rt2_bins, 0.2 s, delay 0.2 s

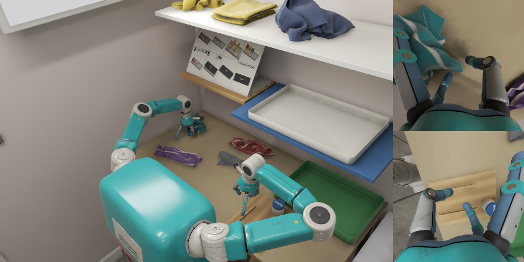R 369 -127 140, 9 26 -96, 58 -80 -16, 30, tips 0 -22 123, 96 0 108, 0 22 124, -96 0 109. L 597 491 25, 7 -1 -100, -17 -98 -1, 38, tips 0 25 123, 97 0 108, 0 -26 123, -94 0 110. Base. Camera -340 -722 1153, 51 62 -59, 73 -68 -8

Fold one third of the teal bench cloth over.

0 128 128 128 128 128 128 194 128 128 128 128 128 128 128 128 128 128 128 128 128 128 127 128 128 128 183 128 126 128 128 128 128 128 130 128 128 128 128 128 128 128
